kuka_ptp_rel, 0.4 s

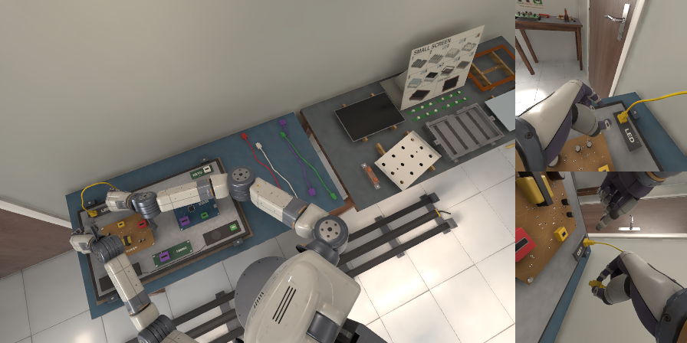R joints 71 4 -76 60 21 -46 -1, 771 55 123, 67 -31 -68, 50 86 10, 3, tips 17 33 124, 16 58 126, 6 45 62, -10 43 56, -22 42 51. L joints 46 17 -30 75 -1 -67 99, 782 215 109, 59 -34 -73, -52 -86 -1, 17, tips 16 -24 125, 15 -69 125, 7 -43 73, -10 -40 66, -21 -39 59. Torso joints 663. Base. Camera 203 11 1166, 18 -32 -93, -81 -59 4

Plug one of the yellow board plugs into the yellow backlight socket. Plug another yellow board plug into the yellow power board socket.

R: PTP_REL {A1 0.28, A2 -6.33, A3 -7.00, A4 0.30, A5 -4.65, A6 -3.90, A7 11.55}
R: GRIP(0.0)
R: SET_thumb({thumb_x -1.0, thumb_y -0.3, thumb_z -0.2})
L: PTP_REL {A1 -11.02, A2 11.47, A3 4.93, A4 20.21, A5 5.73, A6 -6.09, A7 -0.39}
L: GRIP(16.2)
SET_torso({t1 -1.1})
